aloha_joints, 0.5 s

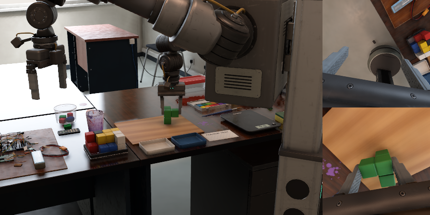R joints 93 45 -124 113 -59 -10 40, 438 -324 63, 0 0 -100, 90 43 0, 60. L joints 121 29 -123 94 -71 25 152, 560 272 303, 0 0 -100, 0 -100 0, 110. Torso joints 738. Base. Camera -187 1159 621, 39 -86 -32, -91 -41 -1
[2.110, 0.507, -2.145, 1.645, -1.245, 0.443, 2.646, 1.00, 1.619, 0.777, -2.167, 1.979, -1.034, -0.183, 0.694, 0.54, 0.738, 0.000, 0.000, 0.000]

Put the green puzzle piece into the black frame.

[2.115, 0.506, -2.145, 1.640, -1.249, 0.450, 2.641, 1.00, 1.797, 0.689, -2.116, 2.067, -1.138, -0.028, 0.820, 0.45, 0.735, 0.000, 0.000, 0.000]
